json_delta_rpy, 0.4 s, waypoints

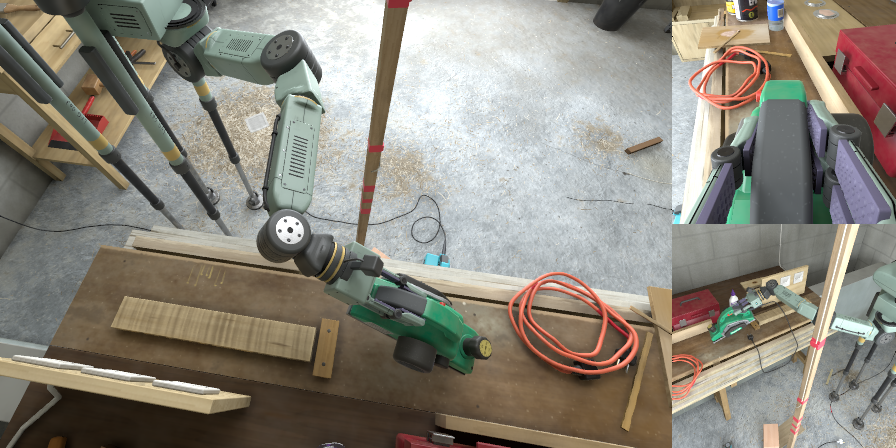R 811 -560 226, 88 -18 -44, -21 -98 -1, 33. Camera 707 -706 781, -7 45 -89, 99 15 0

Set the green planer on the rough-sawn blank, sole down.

{"arm": {"position": {"x": -165.6, "y": -49.0, "z": 20.3}, "rotation": {"roll": -1.2, "pitch": -2.7, "yaw": 10.8}, "grip": 0.12}}
